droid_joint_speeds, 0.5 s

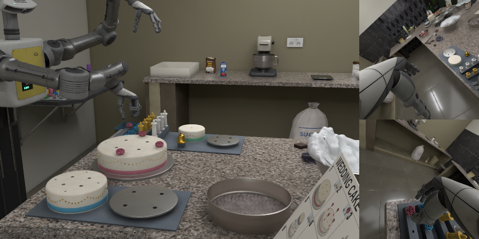R joints 78 21 -71 97 -125 64 -136, 510 175 88, 0 0 -100, 64 77 0, 39, tips 14 23 135, 25 78 135, 6 78 135, -11 44 71. L joints 63 87 -12 117 91 -102 45, 532 415 476, 0 0 -100, -100 0 0, 104, tips 9 10 133, 25 -112 135, 6 -113 135, -11 -113 131. Torso joints 735. Base. Camera 1167 -1494 547, -23 94 -26, 97 23 -1

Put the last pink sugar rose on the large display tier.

[-0.10, -0.04, -0.06, -0.04, -0.11, -0.06, 0.00, 0.63, 0.000, 0.000, 0.000, 0.000, 0.000, 0.000, 0.000, 0.000, 0.000, 0.000, 0.000, 0.000, 0.02, 0.00, -0.01, -0.01, 0.00, -0.01, 0.00, 0.00, 0.000, 0.000, 0.000, 0.000, 0.000, 0.000, 0.000, 0.000, 0.000, 0.000, 0.000, 0.000, -0.006, 0.000, 0.000, 0.000]
